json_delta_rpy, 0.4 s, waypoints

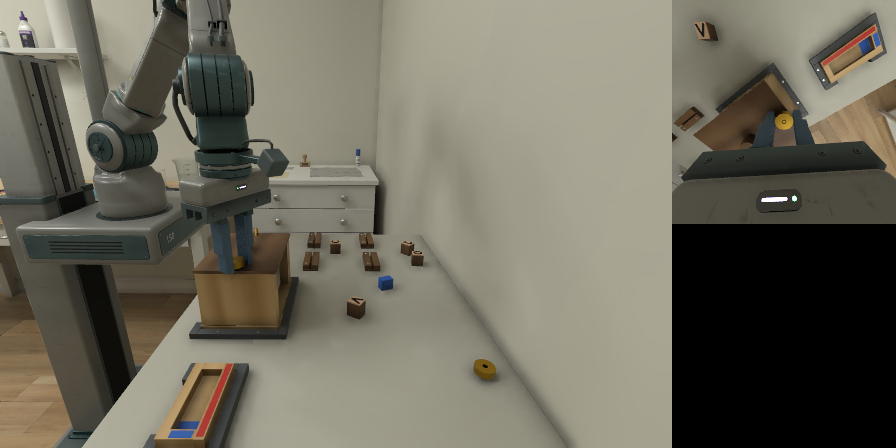R 421 -364 118, 0 1 -100, -50 -87 -1, 25. Base. Camera 564 -781 316, -1 95 -32, 100 1 1

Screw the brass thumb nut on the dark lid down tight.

{"arm": {"position": {"x": -0.2, "y": 0.9, "z": -0.1}, "rotation": {"roll": 0.0, "pitch": 0.0, "yaw": -0.5}, "grip": 0.36}}
